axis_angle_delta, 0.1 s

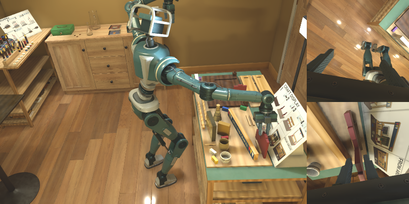R 347 -743 951, -11 -23 -97, 90 -44 0, 28. L 332 334 1274, 0 0 -100, 0 -100 0, 110. Base. Camera -564 -1525 2014, 28 75 -59, 91 -41 -9

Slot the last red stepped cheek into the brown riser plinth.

right position: -0.3 -0.5 -2.1
left position: 0.0 0.0 0.0
base: 0.0 0.0 0.0
